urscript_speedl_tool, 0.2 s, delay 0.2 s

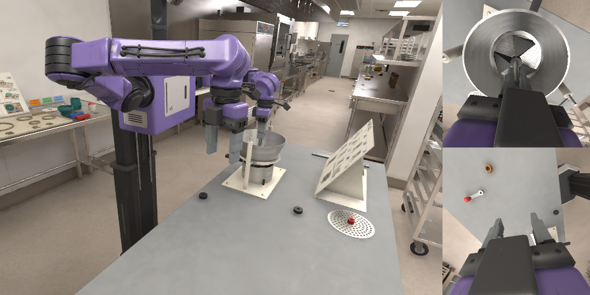R 18 244 554, 1 100 0, -75 1 66, 60. L 191 360 1024, 0 100 0, 31 0 95, 13. Base. Camera 567, 2 38 92, 100 -6 0

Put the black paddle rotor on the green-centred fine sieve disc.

speedl(in_tool([0.000, 0.000, 0.000, 0.00, 0.00, 0.00]), a=5) # right
rq_move(92) # right
speedl(in_tool([-0.001, -0.001, 0.004, 0.00, 0.00, 0.00]), a=5) # left
rq_move(157) # left
set_base([0.000, 0.000, 0.00])
